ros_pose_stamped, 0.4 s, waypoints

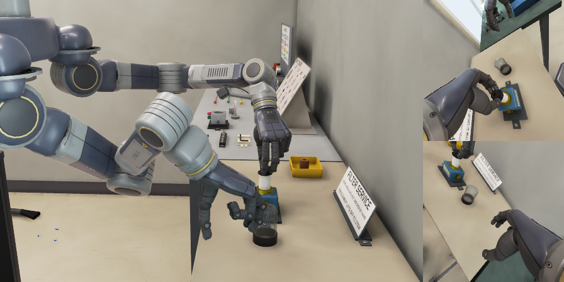R 442 -199 123, 1 1 -100, 93 38 1, 66, tips 15 6 124, 24 87 125, 6 88 125, -10 40 66, -22 39 60. L 547 112 122, -1 0 -100, -20 98 0, 17, tips 15 -31 123, 23 -63 125, 6 -62 124, -10 -43 56, -22 -42 51. Base. Camera 401 -905 491, 2 96 -28, 100 -2 -1
right_pose: {position: {x: 0.4422, y: -0.1992, z: 0.1231}, orientation: {x: 0.558, y: 0.830, z: 0.004, w: 0.001}}
right_gripper: {position: 0.0664}
right_thumb: {thumb_x: 0.0147, thumb_y: 0.0059, thumb_z: 0.1242}
right_index: {index_x: 0.0240, index_y: 0.0871, index_z: 0.1255}
right_middle: {middle_x: 0.0060, middle_y: 0.0875, middle_z: 0.1253}
right_ring: {ring_x: -0.0098, ring_y: 0.0403, ring_z: 0.0661}
right_little: {little_x: -0.0216, little_y: 0.0392, little_z: 0.0596}
left_pose: {position: {x: 0.5470, y: 0.1122, z: 0.1219}, orientation: {x: 0.098, y: -0.995, z: 0.000, w: 0.003}}
left_gripper: {position: 0.0166}
left_thumb: {thumb_x: 0.0149, thumb_y: -0.0306, thumb_z: 0.1235}
left_index: {index_x: 0.0234, index_y: -0.0628, index_z: 0.1253}
left_middle: {middle_x: 0.0059, middle_y: -0.0618, middle_z: 0.1244}
left_ring: {ring_x: -0.0101, ring_y: -0.0427, ring_z: 0.0558}
left_little: {little_x: -0.0216, little_y: -0.0415, little_z: 0.0510}
base: {forward: 0.0000, left: 0.0000, turn_left: 0.000}

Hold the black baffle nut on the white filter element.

right_pose: {position: {x: 0.4419, y: -0.1995, z: 0.1232}, orientation: {x: 0.558, y: 0.830, z: 0.004, w: 0.001}}
right_gripper: {position: 0.0665}
right_thumb: {thumb_x: 0.0148, thumb_y: 0.0060, thumb_z: 0.1242}
right_index: {index_x: 0.0240, index_y: 0.0873, index_z: 0.1255}
right_middle: {middle_x: 0.0060, middle_y: 0.0877, middle_z: 0.1253}
right_ring: {ring_x: -0.0099, ring_y: 0.0402, ring_z: 0.0656}
right_little: {little_x: -0.0212, little_y: 0.0386, little_z: 0.0588}
left_pose: {position: {x: 0.5463, y: 0.1120, z: 0.1219}, orientation: {x: -0.092, y: -0.996, z: -0.001, w: 0.000}}
left_gripper: {position: 0.0196}
left_thumb: {thumb_x: 0.0146, thumb_y: -0.0283, thumb_z: 0.1237}
left_index: {index_x: 0.0233, index_y: -0.0647, index_z: 0.1252}
left_middle: {middle_x: 0.0059, middle_y: -0.0638, middle_z: 0.1244}
left_ring: {ring_x: -0.0103, ring_y: -0.0428, ring_z: 0.0556}
left_little: {little_x: -0.0212, little_y: -0.0415, little_z: 0.0510}
